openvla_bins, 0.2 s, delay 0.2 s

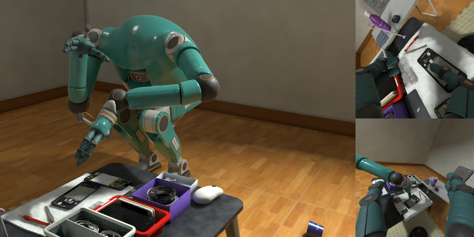R -323 -230 1373, 32 40 -86, -87 -22 -43, 126, tips 0 -75 146, 12 74 147, -12 74 147. L -297 127 1172, -44 80 -40, -29 29 91, 59, tips 0 39 138, 12 -38 138, -12 -37 139. Camera 610, 1 -95 -30

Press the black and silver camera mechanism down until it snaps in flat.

128 128 128 128 128 128 255 128 128 128 128 128 128 128 128 128 128 128 128 128 128 128 120 128 128 128 128 128 128 128 128 128
